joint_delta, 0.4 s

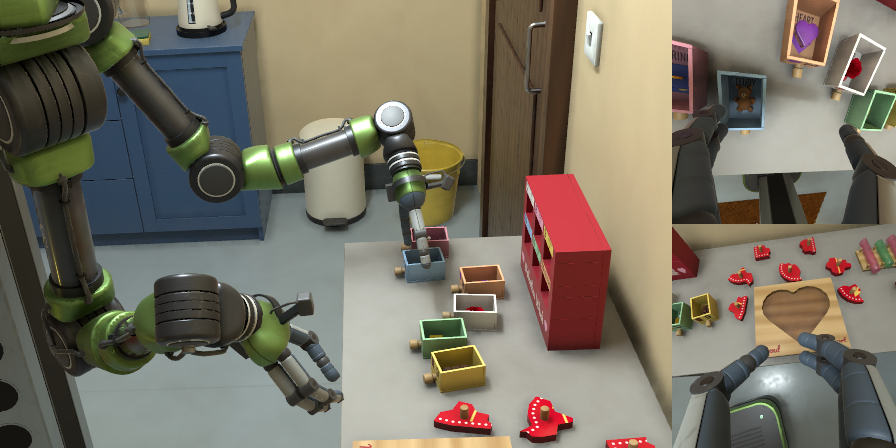R joints 55 -12 139 63 -115 67, 385 -392 201, 63 -14 -76, -21 -98 0, 32, tips 0 -25 145, 12 24 146, -12 24 146. L joints -2 23 81 54 -96 97, 621 83 88, 9 -24 -97, -7 -97 23, 125, tips 0 72 145, 12 -71 147, -12 -71 147. Torso joints 586. Base. Camera 309 -1229 920, 10 86 -50, 99 -15 -6

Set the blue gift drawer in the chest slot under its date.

R499500500500500500501t500499500i500500500m500500500 L501354686438597387461t500478500i500519500m500520500 B500500500
